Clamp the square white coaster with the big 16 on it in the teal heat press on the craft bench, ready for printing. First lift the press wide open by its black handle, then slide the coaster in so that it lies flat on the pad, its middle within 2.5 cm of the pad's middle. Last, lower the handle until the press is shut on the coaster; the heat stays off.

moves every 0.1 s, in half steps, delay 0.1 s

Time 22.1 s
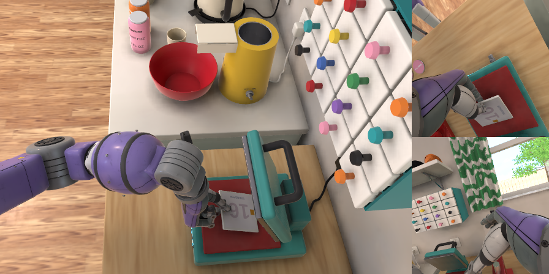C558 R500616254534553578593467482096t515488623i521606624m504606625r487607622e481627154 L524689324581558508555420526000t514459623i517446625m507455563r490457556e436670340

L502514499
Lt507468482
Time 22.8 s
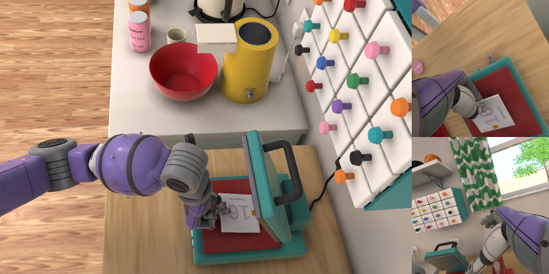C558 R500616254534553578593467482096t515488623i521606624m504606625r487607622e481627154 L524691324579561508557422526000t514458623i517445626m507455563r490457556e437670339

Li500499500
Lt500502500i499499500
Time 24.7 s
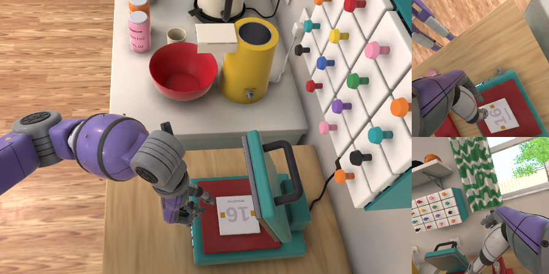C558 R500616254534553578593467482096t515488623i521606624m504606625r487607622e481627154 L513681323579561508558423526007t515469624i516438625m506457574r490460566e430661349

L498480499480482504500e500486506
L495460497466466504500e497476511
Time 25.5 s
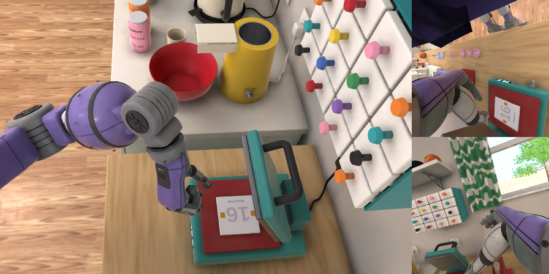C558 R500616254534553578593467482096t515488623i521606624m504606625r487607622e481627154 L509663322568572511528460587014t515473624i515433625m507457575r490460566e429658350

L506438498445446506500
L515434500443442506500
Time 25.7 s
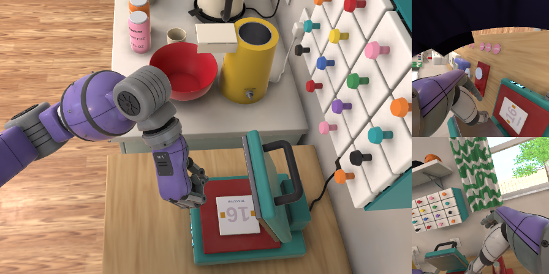C558 R500616254534553578593467482096t515488623i521606624m504606625r487607622e481627154 L509656321565576510509480598014t515473624i515433625m507457575r490460566e428658351

L525436501445440504500
L537436504449440503500e516506491
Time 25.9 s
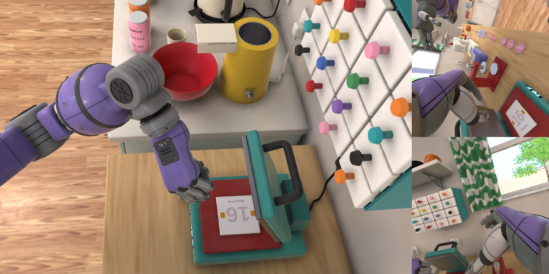C558 R500616254534553578593467482096t515488623i521606624m504606625r487607622e481627154 L510649321561579507487501599014t515473624i515433625m507457575r490460566e428658351

L545438505449440503500e528504488
L554444505449440503500e537508479
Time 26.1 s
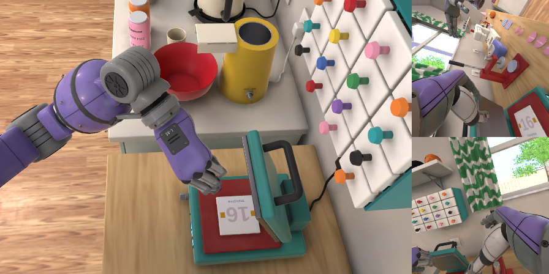C558 R500616254534553578593467482096t515488623i521606624m504606625r487607622e481627154 L514642322559581505465520592014t515473624i515433625m507457575r490460566e430659350

L558452506451440502500e540508474
L562466507452442502500
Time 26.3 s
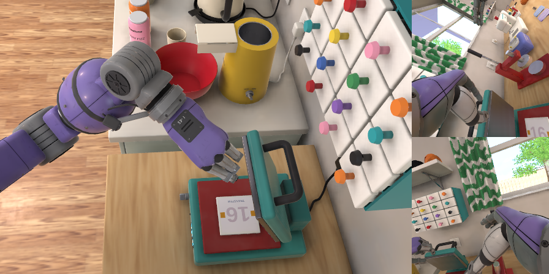C558 R500616254534553578593467482096t515488623i521606624m504606625r487607622e481627154 L520636322557582502446536576014t515473624i515433625m507457575r490460566e434659348

L562482507457446502500
L558494506461452501500e538518466
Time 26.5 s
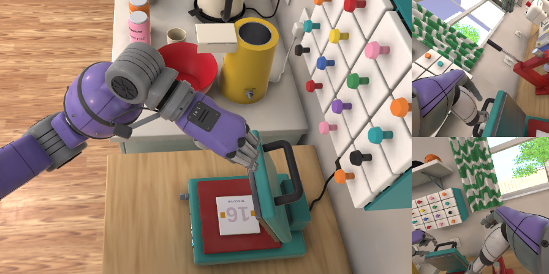C558 R500616254534553578593467482096t515488623i521606624m504606625r487607622e481627154 L526631323556583499431547555014t515473624i515433625m507457575r490460566e438659345

L554500505466458499500e563540425
L552506506471464502500e584546390
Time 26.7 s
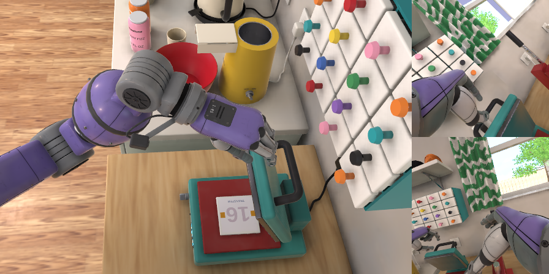C558 R500616254534553578593467482096t515488623i521606624m504606625r487607622e481627154 L533630324556583496423553534014t515473624i515433625m507457575r490460566e443661342

L554516505476468509500e581528386
L553532503482476518500e564504412
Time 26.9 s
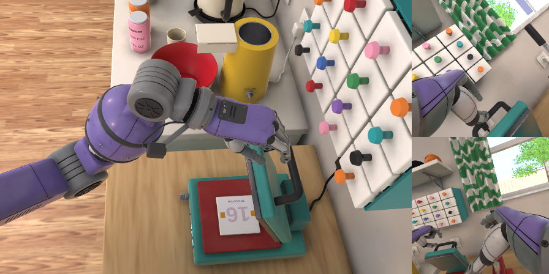C558 R500616254534553578593467482096t515488623i521606624m504606625r487607622e481627154 L538630324556582494419556517014t515473624i515433625m507457575r490460566e451666331

L551544502491486526500e541480455
L542550502497496526500e523476485
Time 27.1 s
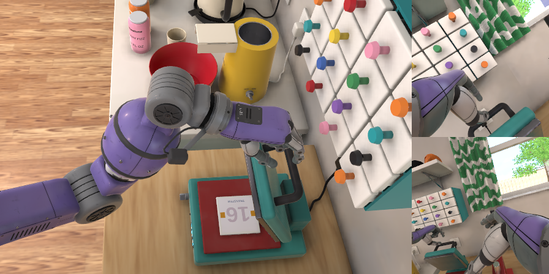C558 R500616254534553578593467482096t515488623i521606624m504606625r487607622e481627154 L544633325552585492415552505014t515473624i515433625m507457575r490460566e459666321

L532548501501500518500
L521546500503500510500
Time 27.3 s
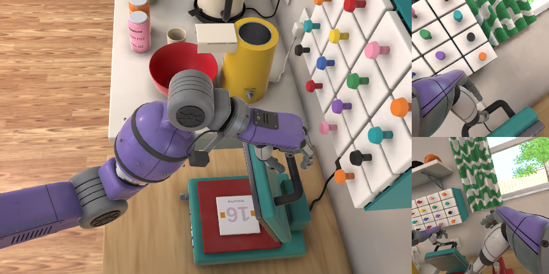C558 R500615254534553578593467482096t515488623i521606624m504606625r487607622e481627154 L548639325543590491410544503014t515473624i515433625m507457575r490460566e461664319

L515538500502500506500
L508526500
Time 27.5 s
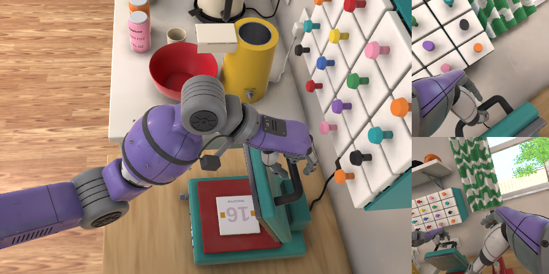C558 R500616254534553578593467482096t515488623i521606624m504606625r487607622e481627154 L550644325540591491408540503014t515473624i515433625m507457575r490460566e462664318

L504512499
L500506500
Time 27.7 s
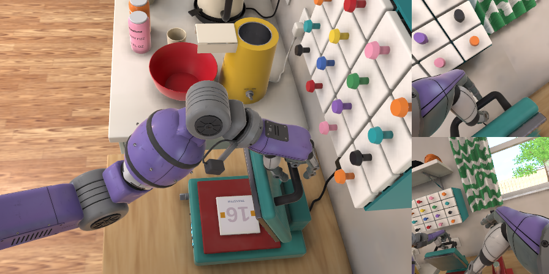C558 R500616254534553578593467482096t515488623i521606624m504606625r487607622e481627154 L551647325539592491408539503014t515473624i515433625m507457575r490460566e461665318

hold
hold
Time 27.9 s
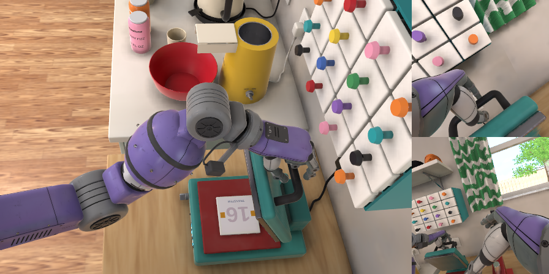C558 R500616254534553578593467482096t515488623i521606624m504606625r487607622e481627154 L552647325539592492408539503014t515473624i515433625m507457575r490460566e461665318

Lt500495500i500504500
L502502499
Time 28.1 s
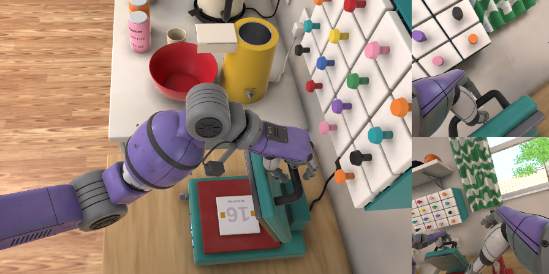C558 R500616254534553578593467482096t515488623i521606624m504606625r487607622e481627154 L551647325539592492408539503014t515473624i515433625m507457575r490460566e461665318

L502500499t500495500i500504500
L500498500t500496500i500504500
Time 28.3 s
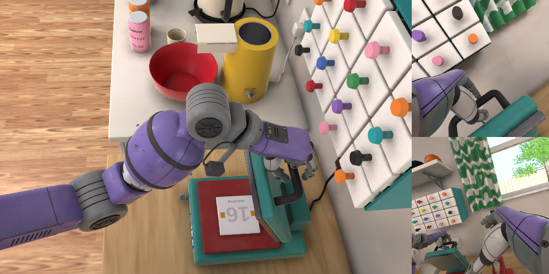C558 R500616254534553578593467482096t515488623i521606624m504606625r487607622e481627154 L552648325539592492408539503008t515470624i515436625m507457574r490460566e461665318

Lt500496500i501504500
Li501504500
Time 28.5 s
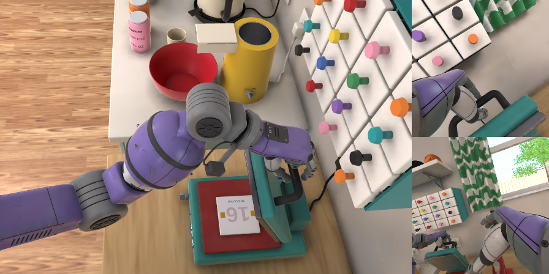C558 R500616254534553578593467482096t515488623i521606624m504606625r487607622e481627154 L552647325539592492408539503005t515467624i515438625m507457574r490460566e461665318

Lt500496500i501505500
L498500501t500496500i500504500
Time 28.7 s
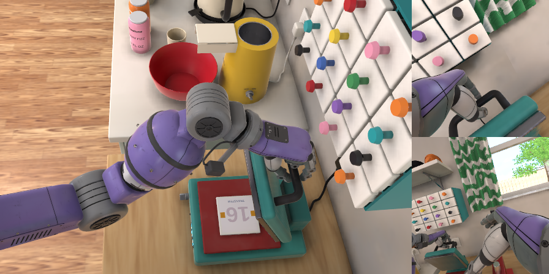C558 R500616254534553578593467482096t515488623i521606624m504606625r487607622e481627154 L552647325539592492408539503002t515465624i516440625m507457574r490460566e461665318

L491504498t500496500i500504500
L479508498499500498500t500501500i500505500
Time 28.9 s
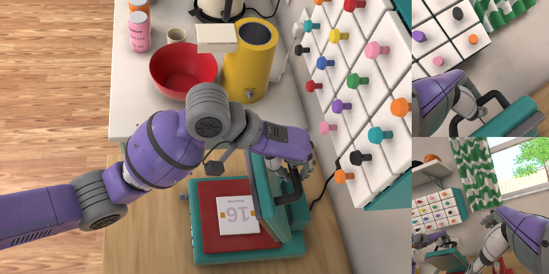C558 R500616254534553578593467482096t515488623i521606624m504606625r487607622e481627154 L551647325539592492408539503000t515463624i516443625m507457574r490460566e461665318

L462512497500500494500t500501500i500502500
L444520496502500491500t501487495i503516494m500500498r500500499
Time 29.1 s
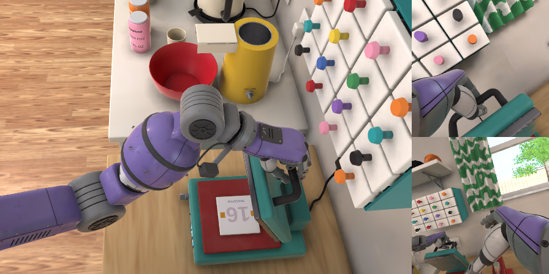C558 R500616254534553578593467482096t515488623i521606624m504606625r487607622e481627154 L549648325540591491409540503000t515463624i515441627m507457574r490460566e460667318

L436530494502500491500t503473488i506528486m500500497r500500497
L436534494500500494500t505466482i508535479m500500497
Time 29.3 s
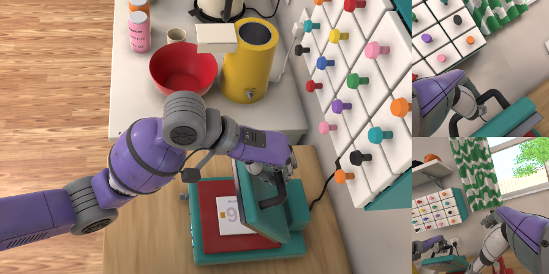C558 R500616254534553578593467482096t515488623i521606624m504606625r487607622e481627154 L542650324543590492410544503000t516459623i516446625m507457573r490460566e455673318

L440538495500500492500t504469483i507531481m500500497r500500497e449560484
L444540494502500491500i506529482m500500497r500500497e456560463
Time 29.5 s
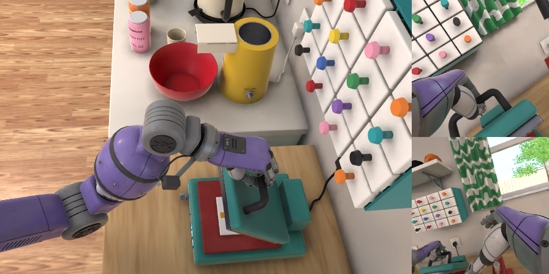C558 R500616254534553578593467482096t515488623i521606624m504606625r487607622e481627154 L536654323546588493411546503000t516457622i517448624m507457571r490460563e450679318

L446546495502500491500m500500497e451556460
L451550496500502492500m500500497r500500497
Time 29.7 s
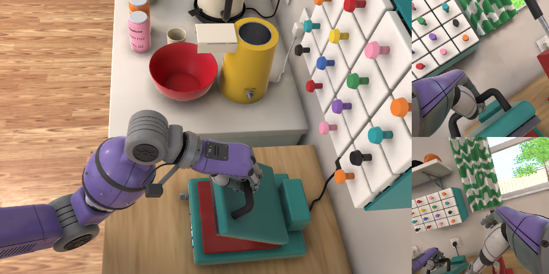C558 R500616254534553578593467482096t515488623i521606624m504606625r487607622e481627154 L530659323550587493413550503000t515457622i517448624m507457570r490460561e445686314

L457554496500502492500m500500497r500500497
L459560495502500491500m500500497
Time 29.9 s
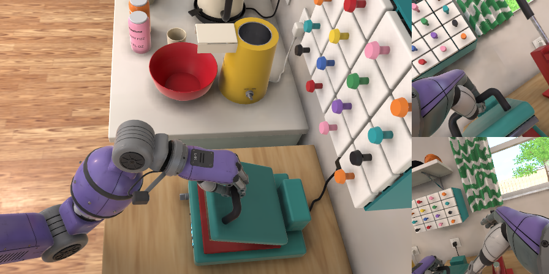C558 R500616254534553578593467482096t515488623i521606624m504606625r487607622e481627154 L526665322552585493415553503000t515457622i517448624m507457568r490460560e438692311

L465558496502500491500m500500497r500499498
L474554497502500493500m500500497r500499498e433528486
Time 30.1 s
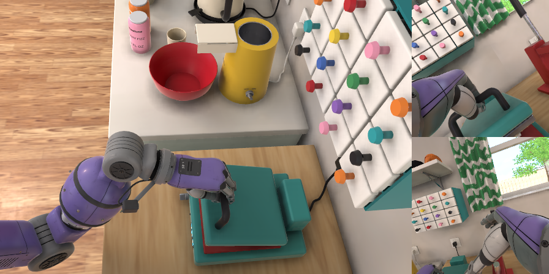C558 R500616254534553578593467482096t515488623i521606624m504606625r487607622e481627154 L522671322555583494417556503000t515457622i517448624m507456566r490460558e431697307

L483540499501500496500m500499498e449518496
L487528500501500496500m500499498r500499499
